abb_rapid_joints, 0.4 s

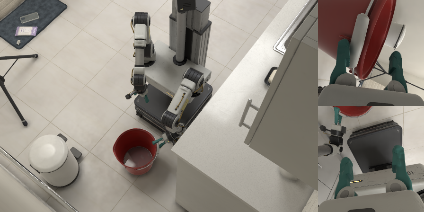R joints -31 -4 2 130 0 54 34, 302 -17 635, 0 0 -100, 0 -100 0, 72. L joints 6 96 -5 109 -33 -90 -105, 377 142 276, 80 -44 -39, 30 -28 91, 72. Torso joints 263. Camera 1064 752 2564, -36 -30 -89, -61 80 -2
T_ROB_R: MoveAbsJ [-31.3,-3.8,2.3,129.8,0.2,54.0,33.5], vmax, fine, tool0;
T_ROB_R: g_MoveTo 72.0;
T_ROB_L: MoveAbsJ [6.0,96.0,-5.3,108.7,-33.5,-90.3,-105.4], vmax, fine, tool0;
T_ROB_L: g_MoveTo 72.0;
Set_torso [262.8];

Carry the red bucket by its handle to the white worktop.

T_ROB_L: MoveAbsJ [5.4,88.6,-5.0,116.3,-33.7,-89.4,-106.5], vmax, fine, tool0;
